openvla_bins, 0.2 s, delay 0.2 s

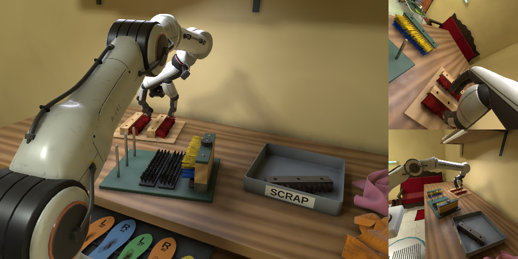R -125 -66 1130, 1 80 61, -98 -10 15, 58, tips 22 27 177, 34 106 178, 9 106 178, -14 57 94, -30 56 84. Base. Camera 461, 4 -93 -38

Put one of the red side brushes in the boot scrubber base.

128 137 136 128 127 128 131 128 122 128 128 133 128 128 134 128 128 128 128 128 128 128 128 128 128
